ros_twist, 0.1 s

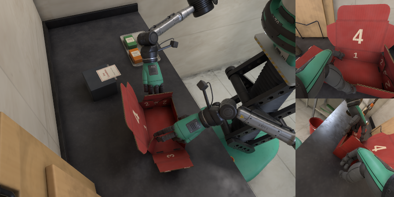R 512 3 35, 1 2 -100, -6 100 2, 11, tips 15 32 124, 24 60 126, 6 55 125, -10 40 66, -22 39 60. L 493 178 44, 35 -45 -82, -84 -53 -7, 96, tips 17 10 123, 24 -108 123, 7 -106 125, -10 -40 66, -21 -38 59. Base. Camera 632 572 743, -9 -61 -79, -99 15 0

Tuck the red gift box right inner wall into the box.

right_twist: {linear: {x: 0.002, y: -0.007, z: 0.008}, angular: {x: -0.02, y: 0.00, z: 0.01}}
right_gripper: {position: 0.003}
right_thumb: {thumb_x: 0.000, thumb_y: 0.011, thumb_z: 0.000}
right_index: {index_x: 0.001, index_y: -0.017, index_z: 0.002}
right_middle: {middle_x: -0.001, middle_y: -0.022, middle_z: 0.001}
right_ring: {ring_x: 0.000, ring_y: 0.000, ring_z: 0.000}
right_little: {little_x: 0.000, little_y: 0.000, little_z: 0.000}
left_twist: {linear: {x: 0.000, y: 0.000, z: 0.000}, angular: {x: 0.00, y: 0.00, z: 0.00}}
left_gripper: {position: 0.096}
left_thumb: {thumb_x: 0.000, thumb_y: 0.000, thumb_z: 0.000}
left_index: {index_x: 0.007, index_y: 0.010, index_z: -0.001}
left_middle: {middle_x: 0.000, middle_y: 0.000, middle_z: 0.000}
left_ring: {ring_x: 0.000, ring_y: 0.000, ring_z: 0.000}
left_little: {little_x: 0.000, little_y: 0.000, little_z: 0.000}
cmd_vel: {linear: {x: 0.000, y: 0.000}, angular: {z: 0.00}}
